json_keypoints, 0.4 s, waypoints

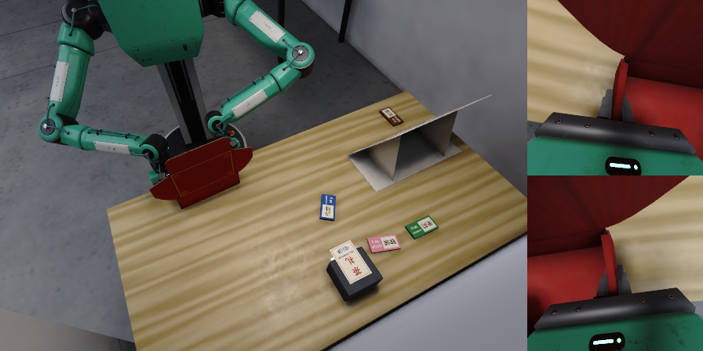R 633 -91 805, 36 6 -93, 23 -97 3, 9. L 591 135 804, 45 10 -89, 22 -98 0, 11. Base. Camera 1278 97 1777, -54 12 -83, 27 96 -3
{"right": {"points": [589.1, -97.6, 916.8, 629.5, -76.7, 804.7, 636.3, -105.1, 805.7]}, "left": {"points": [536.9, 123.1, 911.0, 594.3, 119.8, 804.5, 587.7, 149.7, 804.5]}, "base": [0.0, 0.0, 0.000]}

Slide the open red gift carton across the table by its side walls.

{"right": {"points": [588.7, -91.9, 915.4, 629.6, -76.2, 803.1, 635.5, -99.5, 804.5]}, "left": {"points": [544.7, 121.6, 915.1, 592.8, 123.3, 804.7, 588.2, 143.5, 805.0]}}
